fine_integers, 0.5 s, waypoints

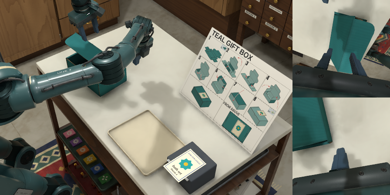R 609 -174 105, 7 26 -96, 100 -1 7, 0. L 503 -35 222, 14 1 -99, -99 1 -14, 48. Base. Camera -211 -1088 1108, 49 52 -70, 72 -70 -1
60890,-17375,10489,-21121,-21088,-3468,0,50343,-3542,22173,-21312,21574,-1457,4804,0,0,0

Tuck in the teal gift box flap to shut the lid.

60807,-5278,8302,-20219,-19845,-4294,0,47797,-3361,17243,-20408,20757,-3066,5104,-4,0,0
